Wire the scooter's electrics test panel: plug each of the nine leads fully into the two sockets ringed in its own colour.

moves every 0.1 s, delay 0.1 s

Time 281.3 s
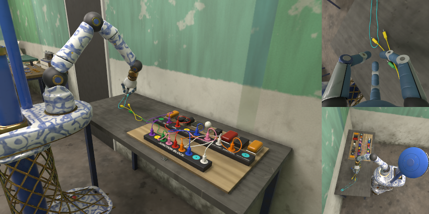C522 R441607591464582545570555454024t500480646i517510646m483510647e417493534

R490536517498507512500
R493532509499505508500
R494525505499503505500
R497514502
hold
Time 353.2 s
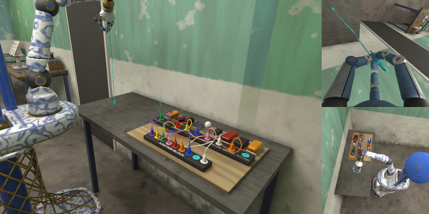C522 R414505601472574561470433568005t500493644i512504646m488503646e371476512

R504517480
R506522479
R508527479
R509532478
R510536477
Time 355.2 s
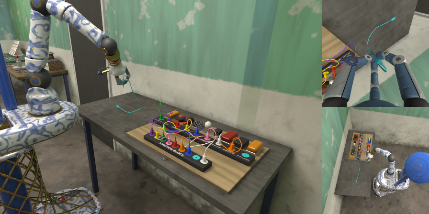C522 R449572531512582556518442580005t500493644i512504646m488503646e374476501

R524522451500519498500
R524522451501519498500
R524522451502518497500e527510494
R524522451504518497500
R524522453504518497500
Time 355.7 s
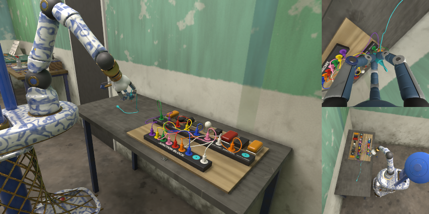C522 R462584504533579551541439568005t500493644i512504646m488503646e385480498

R523520456504517497500
R520518461504514497500
R517514468503509498500
R514512474
R511509480
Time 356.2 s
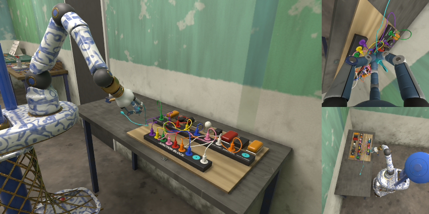C522 R473594483547575547554433552005t500493644i512504646m488503646e400488490

R508507485
R504503492
hold
hold
hold
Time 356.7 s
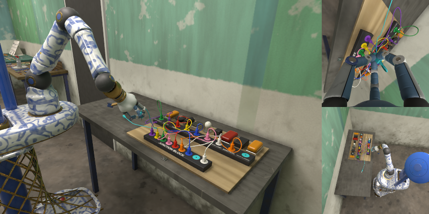C522 R476596478547574547553433552005t500493644i512504646m488503646e405492487

R501499500
R501499500500500499500
hold
hold
hold
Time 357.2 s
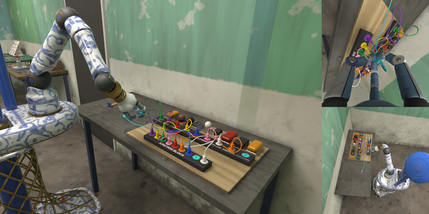C522 R477596478548574547553433552005t500493644i512504646m488503646e405492487

B501495500
B504485500
B507474500
B509464500
B511457500
B512450500
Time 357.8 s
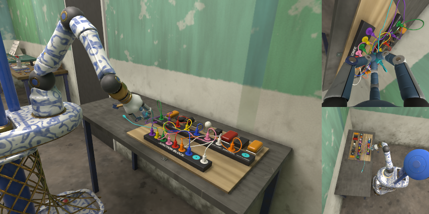C522 R485596473548574547553433552005t500493644i512504646m488503646e413492481

B514446500
B514443500
B514443500
B514445500
B513449500
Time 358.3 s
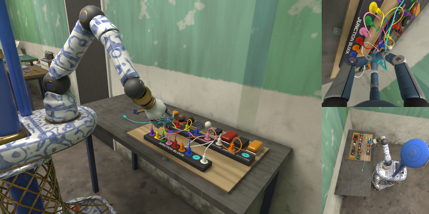C522 R510596457548574547553433552005t500493644i512504646m488503646e438492466

B512455500
B509463500
B507472500
B504482500
B502492500
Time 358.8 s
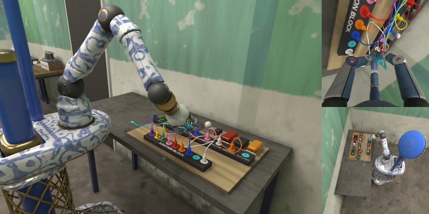C522 R531596444548574547553433552005t500493644i512504646m488503646e459492453

hold
hold
hold
hold
hold
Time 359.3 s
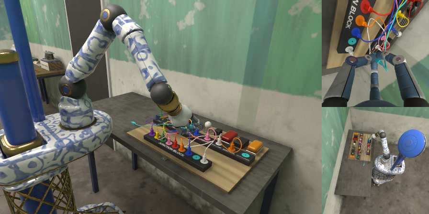C522 R531596444548574547553433552005t500493644i512504646m488503646e459492453

hold
hold
R503508498
R505517495
R508526492
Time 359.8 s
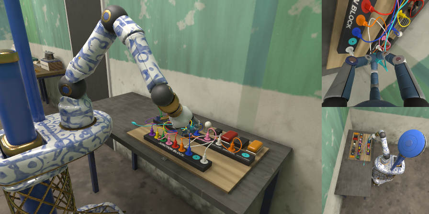C522 R532598444548574547553433552005t500493644i512504646m488503646e460492452

R510529490
R510530490
R509527490
R507521492
R505515494
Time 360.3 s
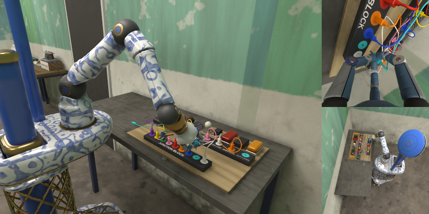C522 R537614438548574547553433552005t500493644i512504646m488503646e472505446

R503508497
hold
hold
hold
hold
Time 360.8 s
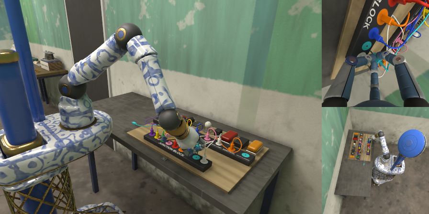C522 R538616437548574547553433552005t500493644i512504646m488503646e473507445

R498503500501500501500
R497507500502500501500
R498508500502500501500
R499508500
R499506500
R500505500
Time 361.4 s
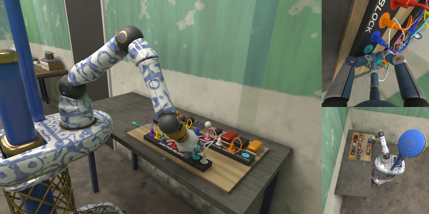C522 R537619438547574549554432550005t500493644i512504646m488503646e474509444

R500506500
R500507500
hold
R500502500
hold
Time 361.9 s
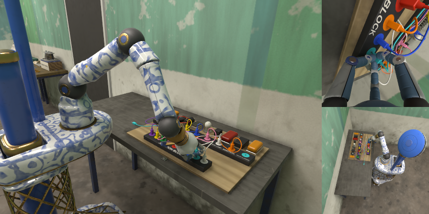C522 R537622437547574549554432550005t500493644i512504646m489504646e475511443

hold
R500504501t500508495i482492489m518493489
R500507501t500515490i474487481m527488481
R500509501t500517489i471486478m529486478
R501510501t500517488i470485476m530485476
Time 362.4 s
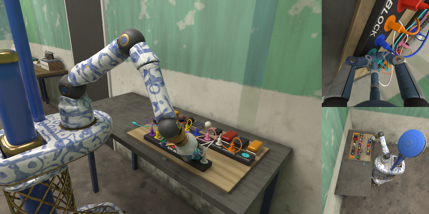C522 R537623437547574549554432550004t500495643i511504645m489504645e476512442

R501511502t500517489i469484475m531485475
R502512503t500516489
R502511502t500516489i469484474m531483474
hold
R502505501
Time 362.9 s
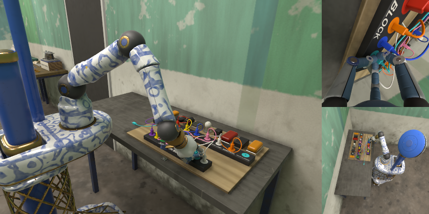C522 R537625437548573549553432550002t500498641i511505645m490506645e476513442

R501500502
R501500502t500514490i469484475m530483475
hold
hold
Rt500508495i483492490m517492490
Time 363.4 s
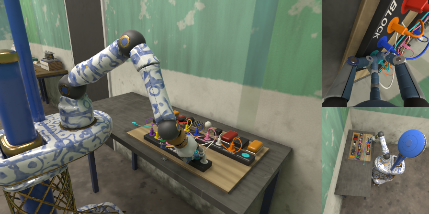C522 R537624437547574548554433551002t500497642i512504646m489504645e476513442

R501500501t500501500i499500500m501500500
Rt500499500i501500500m499500500
Rt500498500i501501500m499501500
Rt500498499i501501499m498501499
Rt500497500i502501500
Rt500491502i504504500m495504500
Rt500489504i505505501m493505501
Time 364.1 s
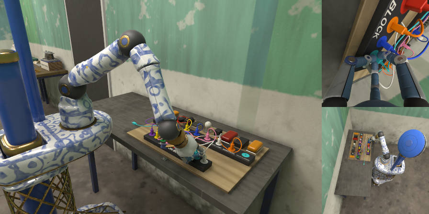C522 R537624437547574549554432550009t500492642i514506646m488506645e476512442

Rt500490504i506505501m492506502
Rt500493503i505504501m492505502
Rt500491503i505504501
Rt500490504i506504502m493504502
R501500501t500488504i506504502m492504502
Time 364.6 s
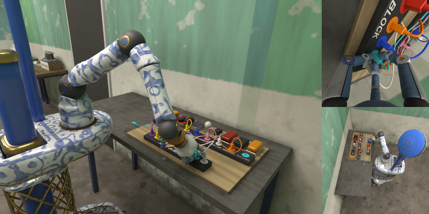C522 R537624437547574549554432550017t500487644i515509645m485509645e476512442

Rt500487505i507504502m492504503
R501500501t500487505
R501499500t500486505i507504502m491505503
R500495500t500486505i508504503
R498490498t500486504
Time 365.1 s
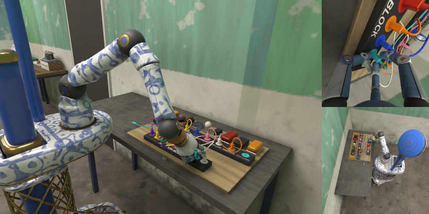C522 R537622437547574549554432550027t500480646i519512647m481512647e475511443

R496484496m494502502
R494476494i502501501m497500501
R491469494501501502500t500505499i499499500m501498500
R489464496503503507500t500509498i495497499m505497499
R485464503504506512500t500509497i495497498m506497498e484477517
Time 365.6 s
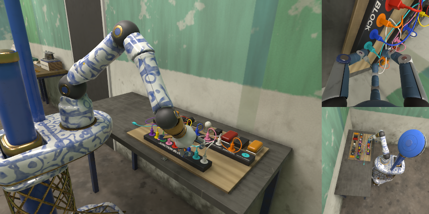C522 R533609435545575549558434548035t500475648i521513648m478512648e469502445

R481467510505508514500e483477521
R478473519505508515500m503499499
R477479525505509516500t500501500i499499500
R477485530505509517500
R477490533505509517500
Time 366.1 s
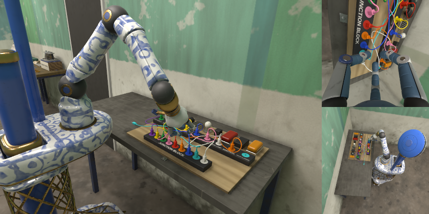C522 R523596443534580549578447533025t500480646i518510647m482510647e461493454

R477495534504509517500
R478497535503510516500
R478499535503510516500
R478501536503509516500
R479502535502509516500
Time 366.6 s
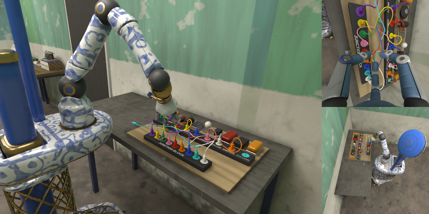C522 R510595462518585550595471515024t500480647i517510647m483510647e452486464

R480501535502510516500
R479501535502510517500
R479502535501510516500
R479502536500510516500
R479502536500510516500
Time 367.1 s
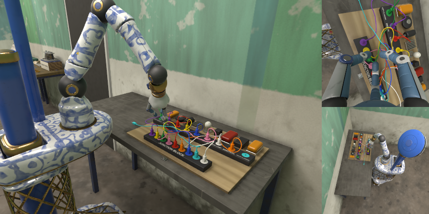C522 R497596482500587549600503494024t500480647i517510647m483510647e445482473

R479502535500510516500
R479503535500510516500
R479504535499510516500
R479505535499510516500e499503518
R479507535498510516500
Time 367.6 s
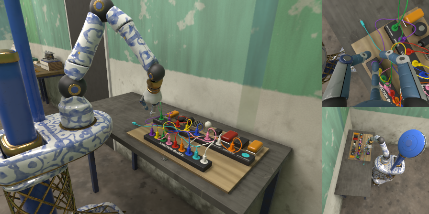C522 R486597499486586549593528478024t500480647i517510647m483510647e443482478

R479509535498510516500
R480512533497510516500
R480515532497510515500
R481520530497509515500
R482524527496509515500
